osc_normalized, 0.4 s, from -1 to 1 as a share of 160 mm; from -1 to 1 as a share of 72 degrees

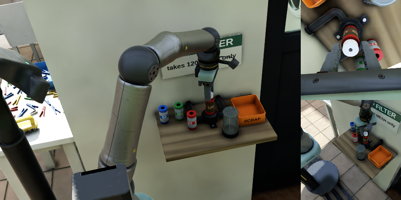R 356 -375 125, 0 0 -100, -87 49 0, 37. Camera -626 -105 952, 77 -5 -63, -16 -98 -13

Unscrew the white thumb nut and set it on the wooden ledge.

[-0.001, 0.000, -0.001, 0.000, -0.001, -0.704, 0.33]
